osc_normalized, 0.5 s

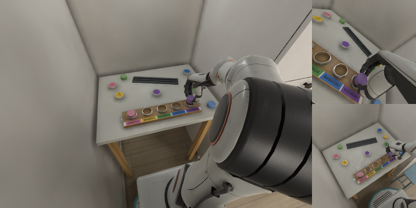R 485 -199 79, -1 0 -100, 100 4 -1, 39, tips 22 36 176, 34 97 178, 9 97 178, -14 60 82, -31 59 74. Camera 17 136 622, 65 -17 -74, -25 -97 0

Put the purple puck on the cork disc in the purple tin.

[0.007, 0.006, -0.006, 0.000, 0.000, 0.000, 0.64, 0.000, 0.007, 0.000, -0.003, -0.006, 0.000, -0.006, -0.004, 0.000, -0.005, 0.006, -0.009, -0.003, 0.000, -0.008]
